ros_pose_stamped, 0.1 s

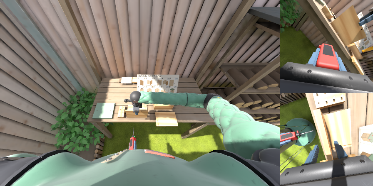R 515 28 898, 0 0 -100, 100 0 0, 50. L 284 62 741, 96 0 -28, 18 -77 62, 42. Base. Head 0 52. Camera 134 1 1644, 61 0 -79, 0 -100 0
right_pose: {position: {x: 0.5152, y: 0.0284, z: 0.8979}, orientation: {x: 0.709, y: 0.706, z: 0.001, w: 0.001}}
right_gripper: {position: 0.0505}
left_pose: {position: {x: 0.2837, y: 0.0619, z: 0.7414}, orientation: {x: 0.751, y: 0.273, z: 0.564, w: 0.206}}
left_gripper: {position: 0.0419}
base: {forward: 0.0000, left: 0.0000, turn_left: 0.000}
head: {pan: 0.000, tilt: 0.906}

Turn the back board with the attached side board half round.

right_pose: {position: {x: 0.5159, y: 0.0288, z: 0.8738}, orientation: {x: 0.709, y: 0.706, z: 0.002, w: 0.001}}
left_pose: {position: {x: 0.2666, y: 0.0747, z: 0.7229}, orientation: {x: 0.817, y: 0.266, z: 0.487, w: 0.156}}
left_gripper: {position: 0.0320}
